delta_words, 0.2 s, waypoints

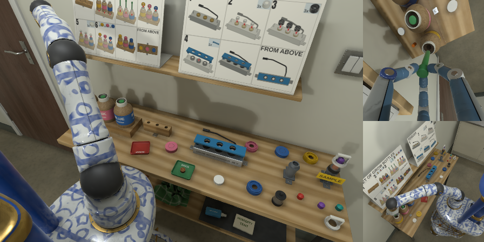R -470 450 866, 8 98 20, -98 11 -14, 19, tips 0 -19 147, 14 9 147, -14 8 146. Base. Camera 747, 0 66 75, 100 0 0

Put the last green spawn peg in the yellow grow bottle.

R right 1 down 1 tipaway 0 close 15t500510496i490490494m509494496 B500500500
